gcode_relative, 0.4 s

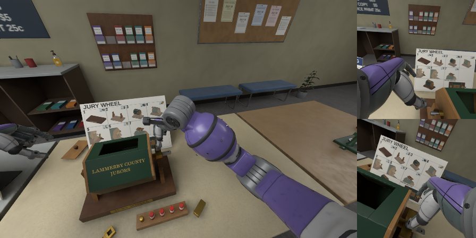R 533 -25 993, -1 27 -96, 100 2 0, 52, tips 16 0 124, 15 91 125, 6 44 74, -10 41 66. L 511 301 1074, 19 -56 -81, -95 -31 -2, 47, tips 15 -4 124, 15 -89 125, 6 -43 74, -10 -40 66. Base. Head -15 35. Camera 164 -22 1348, 79 -21 -57, -25 -97 0

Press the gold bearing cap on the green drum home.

T1 G91 G1 X-0.1 Y-0.1 Z-12.5 A0.0 B0.0 C0.0 S38.2
T1 M100 (thumb) -0.9 2.4 0.7
T2 G91 G1 X0.0 Y0.0 Z0.0 A0.0 B0.0 C0.0 S46.9
